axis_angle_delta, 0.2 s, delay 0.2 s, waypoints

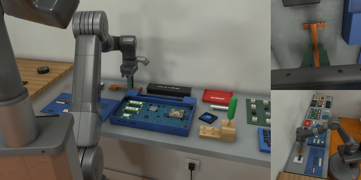R 657 -132 847, 0 2 -100, -94 33 1, 11. Base. Camera -486 -192 1438, 88 3 -47, 0 -100 -5

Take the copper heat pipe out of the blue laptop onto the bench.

position: 0.0 0.0 -0.5; rotation: 0.63 -0.77 0.04 0.1; gripper: 0.0
base: 0.0 0.0 0.0
